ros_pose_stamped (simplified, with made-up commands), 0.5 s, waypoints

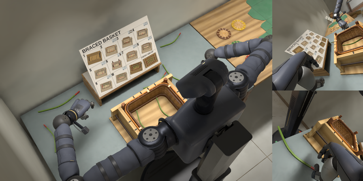R 299 -300 830, 0 0 -100, -28 96 0, 8, tips 17 30 106, 18 63 107, 6 43 74, -10 40 66, -21 39 60. L 439 315 1022, 14 -28 -95, -40 86 -31, 22, tips 15 -21 124, 15 -73 125, 6 -43 74, -10 -41 66, -21 -39 59. Base. Camera -274 554 2410, 42 -30 -86, -59 -81 0
right_pose: {position: {x: 0.2988, y: -0.3003, z: 0.8299}, orientation: {x: 0.142, y: -0.990, z: 0.000, w: 0.001}}
right_gripper: {position: 0.0082}
right_thumb: {thumb_x: 0.0174, thumb_y: 0.0300, thumb_z: 0.1059}
right_index: {index_x: 0.0178, index_y: 0.0629, index_z: 0.1071}
right_middle: {middle_x: 0.0064, middle_y: 0.0434, middle_z: 0.0740}
right_ring: {ring_x: -0.0097, ring_y: 0.0402, ring_z: 0.0660}
right_little: {little_x: -0.0214, little_y: 0.0389, little_z: 0.0596}
left_pose: {position: {x: 0.4393, y: 0.3154, z: 1.0218}, orientation: {x: -0.215, y: 0.964, z: -0.153, w: 0.037}}
left_gripper: {position: 0.0223}
left_thumb: {thumb_x: 0.0146, thumb_y: -0.0207, thumb_z: 0.1241}
left_index: {index_x: 0.0152, index_y: -0.0727, index_z: 0.1252}
left_middle: {middle_x: 0.0059, middle_y: -0.0433, middle_z: 0.0740}
left_ring: {ring_x: -0.0098, ring_y: -0.0406, ring_z: 0.0660}
left_little: {little_x: -0.0210, little_y: -0.0392, little_z: 0.0593}
base: {forward: 0.0000, left: 0.0000, turn_left: 0.000}

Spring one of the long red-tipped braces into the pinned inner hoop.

right_pose: {position: {x: 0.2990, y: -0.2991, z: 0.8089}, orientation: {x: 0.142, y: -0.990, z: 0.000, w: -0.001}}
right_gripper: {position: 0.0089}
right_thumb: {thumb_x: 0.0174, thumb_y: 0.0297, thumb_z: 0.1063}
right_index: {index_x: 0.0173, index_y: 0.0642, index_z: 0.1076}
right_middle: {middle_x: 0.0064, middle_y: 0.0435, middle_z: 0.0743}
right_ring: {ring_x: -0.0097, ring_y: 0.0405, ring_z: 0.0661}
right_little: {little_x: -0.0218, little_y: 0.0389, little_z: 0.0596}
left_pose: {position: {x: 0.4391, y: 0.3155, z: 1.0218}, orientation: {x: -0.215, y: 0.964, z: -0.153, w: 0.037}}
left_gripper: {position: 0.0225}
left_thumb: {thumb_x: 0.0148, thumb_y: -0.0207, thumb_z: 0.1242}
left_index: {index_x: 0.0151, index_y: -0.0723, index_z: 0.1251}
left_middle: {middle_x: 0.0057, middle_y: -0.0437, middle_z: 0.0737}
left_ring: {ring_x: -0.0098, ring_y: -0.0407, ring_z: 0.0655}
left_little: {little_x: -0.0216, little_y: -0.0394, little_z: 0.0594}
base: {forward: 0.0002, left: 0.0000, turn_left: 0.000}
